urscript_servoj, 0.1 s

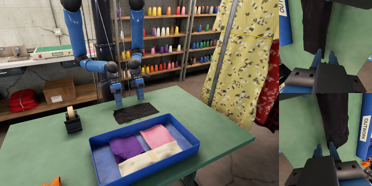R joints -26 -8 107 -12 -74 -64, 462 -81 36, 47 0 -88, 88 0 47, 27. L joints -28 -7 107 -13 -76 -61, 460 66 37, 47 0 -88, -88 0 -47, 27. Torso joints 716. Base. Camera 1226 -293 548, -79 36 -49, 42 91 -1
servoj([-0.4526, -0.1326, 1.8717, -0.2141, -1.2980, -1.1095]) # right
rq_move(182) # right
servoj([-0.4970, -0.1146, 1.8604, -0.2308, -1.3183, -1.0669]) # left
rq_move(182) # left
set_torso([0.716])
set_base([0.000, 0.000, 0.0000])

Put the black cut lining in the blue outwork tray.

servoj([-0.4375, -0.1013, 1.8953, -0.1709, -1.4219, -1.1423]) # right
servoj([-0.4830, -0.0832, 1.8810, -0.1879, -1.4377, -1.0986]) # left
set_base([0.000, 0.000, 0.0002])
